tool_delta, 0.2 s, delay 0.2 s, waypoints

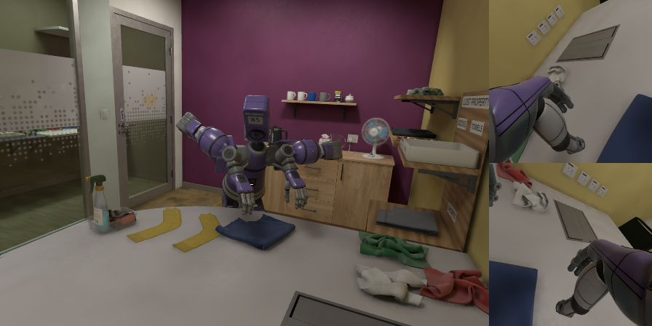R 20 444 1123, 0 100 0, 47 0 -88, 57, tips 15 11 125, 21 83 125, 4 82 125, -13 83 122. L 226 444 1205, 0 100 0, -47 0 88, 56, tips 15 -11 125, 21 -82 126, 4 -83 125, -12 -84 122. Base. Camera 617, 1 22 97, 100 -4 0

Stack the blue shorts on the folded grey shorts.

R500500500500500500501t500500500i500500500m500498500r500499500 L500500500500500500501t500500500i500500500m500500500r500501500 B483433590
